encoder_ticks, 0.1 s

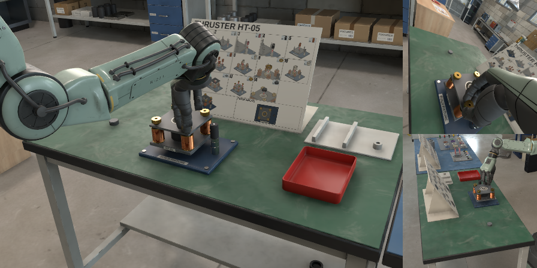R joints 2 15 82 32 -78 -60, 611 94 109, -1 0 -100, 56 83 0, 14, tips 20 41 148, 31 71 150, 8 76 150, -13 48 76. Torso joints 824. Base. Camera 18 -589 565, 60 64 -47, 71 -71 -5
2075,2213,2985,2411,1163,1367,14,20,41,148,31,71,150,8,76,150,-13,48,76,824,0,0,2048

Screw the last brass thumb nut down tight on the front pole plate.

2048,2158,3060,2318,1256,1580,0,23,73,135,27,54,143,7,59,143,-13,48,74,824,0,0,2048
